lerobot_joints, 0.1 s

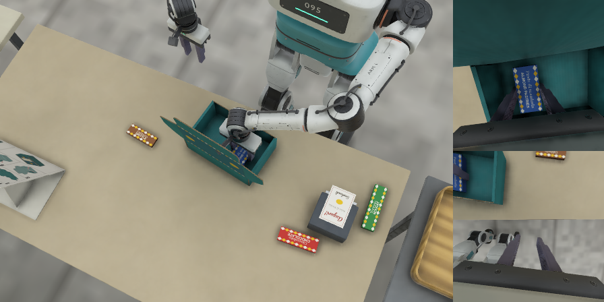R joints 112 85 -114 136 90 -88 53, 299 -330 932, 0 0 -100, -5 -100 0, 45. L joints 84 -2 -108 66 92 -72 65, 480 -43 802, 0 0 -100, -5 -100 0, 57. Torso joints 371. Base. Camera 912 286 2275, -26 -24 -94, -52 85 -7
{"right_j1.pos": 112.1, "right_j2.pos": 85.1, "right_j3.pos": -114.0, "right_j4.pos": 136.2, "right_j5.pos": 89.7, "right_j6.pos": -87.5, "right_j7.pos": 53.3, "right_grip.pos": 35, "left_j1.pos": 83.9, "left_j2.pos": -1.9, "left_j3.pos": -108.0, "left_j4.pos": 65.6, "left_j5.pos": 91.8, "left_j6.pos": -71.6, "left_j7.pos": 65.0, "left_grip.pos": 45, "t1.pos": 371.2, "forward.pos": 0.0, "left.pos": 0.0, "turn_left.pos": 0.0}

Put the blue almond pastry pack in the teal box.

{"right_j1.pos": 112.3, "right_j2.pos": 85.2, "right_j3.pos": -113.8, "right_j4.pos": 136.2, "right_j5.pos": 90.1, "right_j6.pos": -87.8, "right_j7.pos": 53.3, "right_grip.pos": 35, "left_j1.pos": 83.9, "left_j2.pos": -2.1, "left_j3.pos": -108.8, "left_j4.pos": 65.3, "left_j5.pos": 92.2, "left_j6.pos": -70.9, "left_j7.pos": 65.4, "left_grip.pos": 56, "t1.pos": 369.5, "forward.pos": 0.1, "left.pos": 0.0, "turn_left.pos": 0.0}
